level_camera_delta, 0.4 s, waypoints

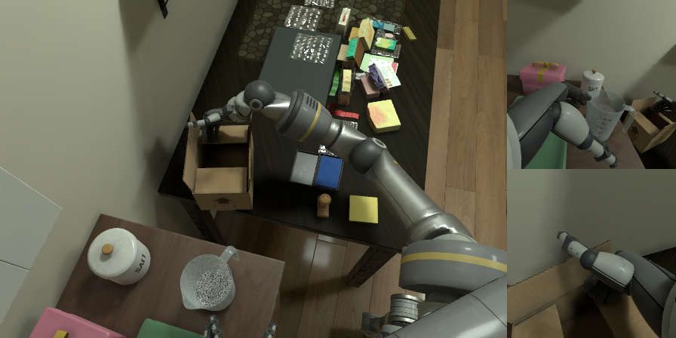R -185 836 516, -43 70 -58, -67 19 72, 0, tips 87 46 60, 17 38 100, 4 39 99, -9 39 97, -22 42 88. L -65 658 45, 2 61 79, 99 7 -8, 81, tips 13 10 103, 18 -89 104, 3 -90 105, -11 -90 102, -24 -88 86. Camera 999, -6 89 45, 100 7 0

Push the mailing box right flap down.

R500519493500500500501t500500500i500501500r499500500l504500499 L500500500
